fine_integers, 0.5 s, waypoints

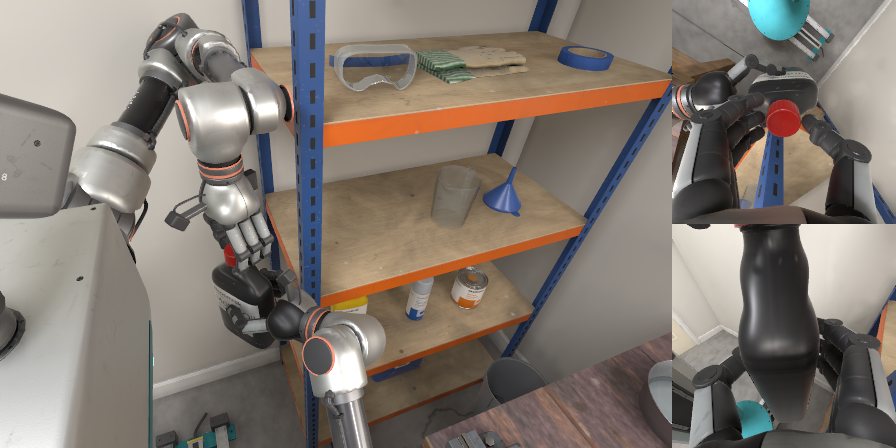R 274 211 128, -59 78 -23, 80 60 0, 49, tips 0 -34 144, 23 32 146, 0 33 146, -23 32 146. L 270 218 244, 0 0 -100, -49 87 0, 43, tips 0 30 144, 23 -30 146, 0 -30 146, -23 -30 146. Camera 252 -255 680, 29 71 -64, 94 -35 4
27418,21097,12810,-8267,-16613,-6530,4898,0,-3414,14376,2303,3249,14605,0,3254,14605,-2303,3237,14606,27007,21800,24437,7878,-30382,-40,4269,0,3008,14429,2303,-3032,14641,0,-3031,14641,-2303,-3033,14641

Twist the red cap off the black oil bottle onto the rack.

27463,21038,12913,-8261,-16602,-6536,3457,0,275,12952,2303,1043,14016,0,1047,14016,-2303,1030,14016,26976,21773,24497,7883,-30383,-26,3261,0,2699,14454,2303,-2300,14625,0,-2602,14634,-2303,-2300,14625
